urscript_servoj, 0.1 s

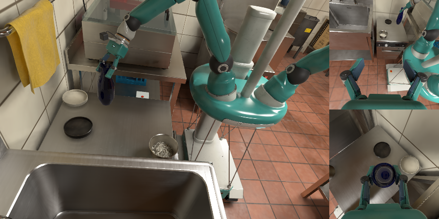R joints 94 8 105 61 38 79, 152 -712 223, 50 -40 -77, -63 -78 0, 45. L joints -2 17 88 38 83 84, 452 79 424, -11 -84 -54, -99 8 8, 96. Torso joints 493. Camera 898 -574 710, -74 15 -66, 4 98 17
servoj([1.6389, 0.1408, 1.8297, 1.0593, 0.6708, 1.3768]) # right
rq_move(137) # right
servoj([-0.0392, 0.3006, 1.5348, 0.6560, 1.4454, 1.4656]) # left
rq_move(0) # left
set_torso([0.493])

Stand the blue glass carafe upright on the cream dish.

servoj([1.6427, 0.2211, 1.6891, 1.0221, 0.6110, 1.5498]) # right
rq_move(175) # right
